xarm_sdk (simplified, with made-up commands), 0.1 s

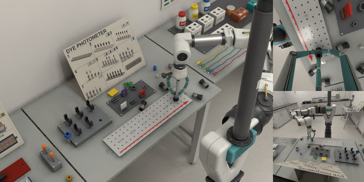R 486 -217 56, 0 0 -100, 67 -74 0, 19, tips 0 -14 199, 14 8 198, -14 9 199. Base. Camera -278 704 1406, 51 -43 -75, -65 -76 0
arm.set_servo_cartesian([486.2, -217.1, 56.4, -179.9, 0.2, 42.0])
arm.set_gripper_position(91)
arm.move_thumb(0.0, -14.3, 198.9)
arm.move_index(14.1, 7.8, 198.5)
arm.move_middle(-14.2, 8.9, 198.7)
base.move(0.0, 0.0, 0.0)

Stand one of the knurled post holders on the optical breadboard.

arm.set_servo_cartesian([486.4, -217.3, 56.1, -179.9, 0.2, 6.0])
arm.set_gripper_position(20)
arm.move_thumb(-1.0, -2.0, 194.9)
arm.move_index(-0.9, 1.7, 193.4)
arm.move_middle(3.8, -2.8, 191.6)
